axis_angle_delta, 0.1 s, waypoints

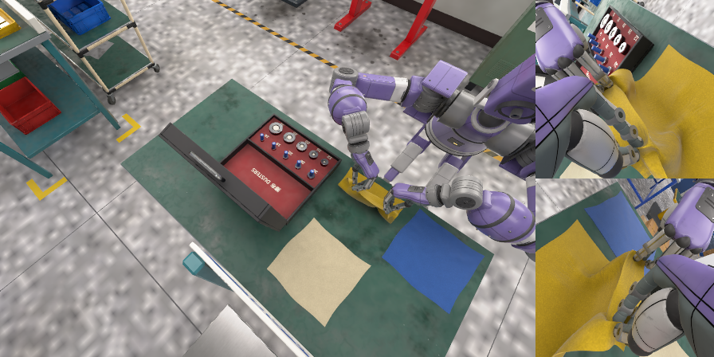R 513 -206 109, 35 -1 -94, 0 100 -1, 0, tips 16 44 122, 22 57 125, 4 54 124, -12 52 122. L 512 -71 108, 34 0 -94, 1 100 0, 0, tips 18 -40 123, 27 -49 125, 3 -44 124, -12 -47 122. Base. Camera 1004 -182 919, -33 -30 -89, -66 76 -1

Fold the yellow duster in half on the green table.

right position: -0.2 0.0 0.0; rotation: 0.68 -0.59 -0.43 0.4; thumb: 0.1 1.0 -0.4; index: -0.1 -0.8 -0.3; middle: 0.0 -0.2 -0.1; ring: 0.0 0.0 0.0
left position: -0.2 -0.1 0.0; rotation: 0.41 -0.91 -0.04 0.3; thumb: 0.0 -2.1 -0.9; index: -0.7 1.1 -0.6; middle: 0.1 0.5 -0.3
base: 0.0 0.0 0.0
